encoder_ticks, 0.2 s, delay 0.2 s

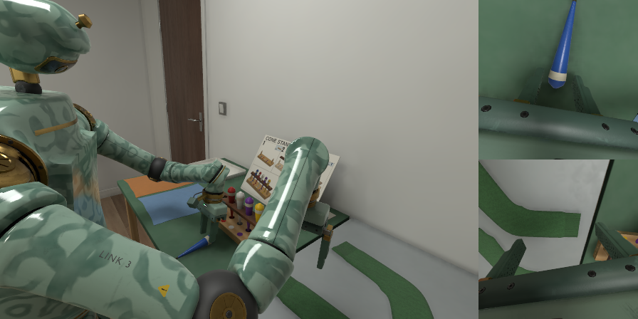R joints 66 29 -41 88 164 164 111, 539 -229 172, -2 0 -100, -56 83 2, 110. L joints 54 18 -60 96 109 -134 130, 423 66 40, -17 -5 -98, -28 96 0, 45. Torso joints 315. Base. Camera 264 -565 520, 37 87 -32, 92 -38 2
2797,2373,1586,3047,3911,3913,3305,110,2664,2254,1369,3138,3288,521,3526,45,315,0,0,2048

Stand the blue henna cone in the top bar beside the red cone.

2795,2372,1587,3046,3911,3911,3305,110,2613,2232,1398,3101,3213,534,3467,44,316,0,0,2048
